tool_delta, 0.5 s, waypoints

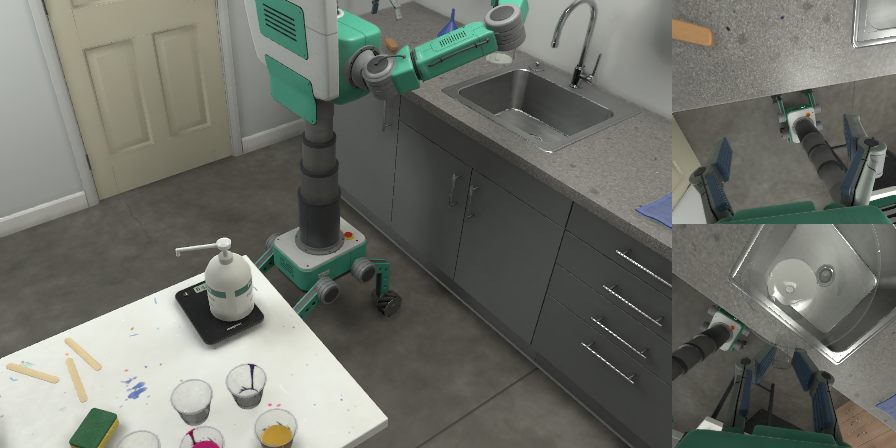R 546 836 2060, 0 100 -1, 88 0 -47, 23. L 193 903 2349, 8 99 -10, 62 -12 -77, 116. Base. Camera 2040, 0 63 78, 100 -1 0

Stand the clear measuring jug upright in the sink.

R498501499500501500477 L499502499500500500500 B503500505
